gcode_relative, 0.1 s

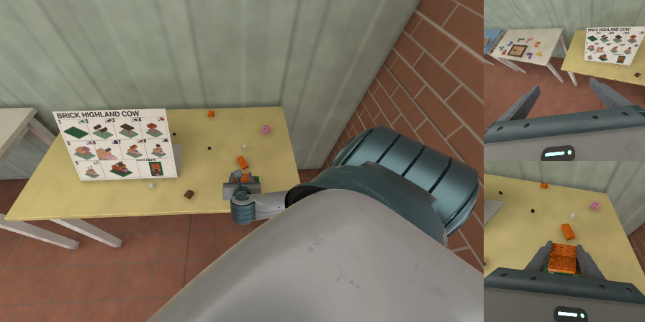R 417 -336 63, 59 -52 -61, -66 -75 0, 62. L 462 398 594, 68 -3 -73, -24 -95 -18, 128. Base. Head -43 55. Camera 105 -48 780, 42 -39 -82, -68 -73 0

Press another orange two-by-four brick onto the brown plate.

T1 G91 G1 X-0.1 Y0.0 Z-1.2 A0.0 B0.0 C0.0 S52.3
